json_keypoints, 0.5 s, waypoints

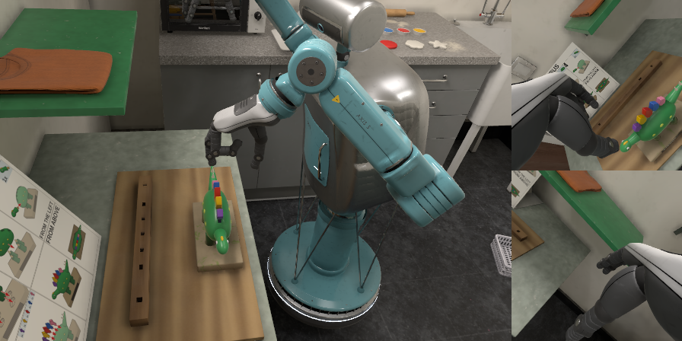R 461 -155 347, 0 0 -100, 100 0 0, 96, tips 15 -12 123, 21 106 124, 4 106 125. L 507 366 280, 0 0 -100, -97 25 -1, 39, tips 15 -10 124, 15 -84 125, 6 -43 74. Base. Camera 643 907 720, -24 -73 -63, -97 25 8
{"right": {"points": [460.5, -154.9, 467.3, 402.5, -154.9, 347.3, 518.5, -154.9, 347.3], "thumb": [15.0, -12.0, 123.1], "index": [21.2, 105.6, 124.3], "middle": [4.0, 106.3, 125.3]}, "left": {"points": [506.1, 366.7, 400.4, 478.1, 373.7, 280.2, 535.2, 359.1, 280.6], "thumb": [14.9, -9.7, 124.4], "index": [14.8, -84.2, 125.2], "middle": [6.0, -43.2, 74.2]}, "base": [0.0, 0.0, 0.000]}

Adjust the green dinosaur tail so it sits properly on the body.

{"done": true}
